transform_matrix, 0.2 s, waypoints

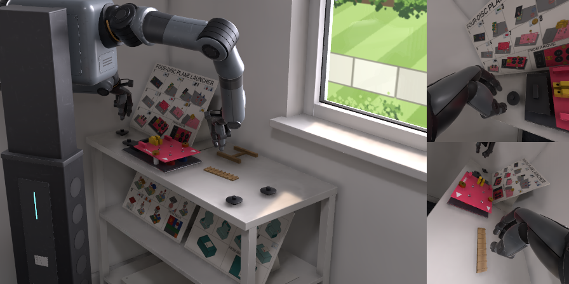R 332 -402 116, 4 -1 -100, 81 59 3, 17, tips 17 32 123, 25 65 124, 6 65 124, -13 40 66. L 471 34 139, -1 0 -100, -99 -11 1, 28, tips 17 -25 123, 26 -69 124, 6 -70 125, -13 -41 66. Base. Camera -1543 -1036 849, 89 31 -34, 33 -94 0
right matrix: -0.590 0.807 0.042 0.332 0.807 0.591 -0.011 -0.402 -0.034 0.028 -0.999 0.116; gripper: 0.017; thumb: 0.017 0.032 0.123; index: 0.025 0.065 0.124; middle: 0.006 0.065 0.124; ring: -0.013 0.040 0.066
left matrix: 0.112 -0.994 -0.006 0.471 -0.994 -0.112 -0.003 0.034 0.002 0.006 -1.000 0.139; gripper: 0.028; thumb: 0.017 -0.025 0.123; index: 0.026 -0.069 0.124; middle: 0.006 -0.070 0.125; ring: -0.013 -0.041 0.066
base: 0.000 0.000 0.000

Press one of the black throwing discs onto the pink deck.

right matrix: -0.554 0.832 0.031 0.308 0.832 0.555 -0.007 -0.461 -0.023 0.022 -0.999 0.115; gripper: 0.020; thumb: 0.017 0.028 0.124; index: 0.025 0.066 0.125; middle: 0.006 0.066 0.124; ring: -0.013 0.040 0.067
left matrix: 0.112 -0.994 -0.005 0.471 -0.994 -0.112 -0.002 0.033 0.001 0.005 -1.000 0.139; index: 0.025 -0.070 0.124; middle: 0.006 -0.069 0.125; ring: -0.013 -0.041 0.067
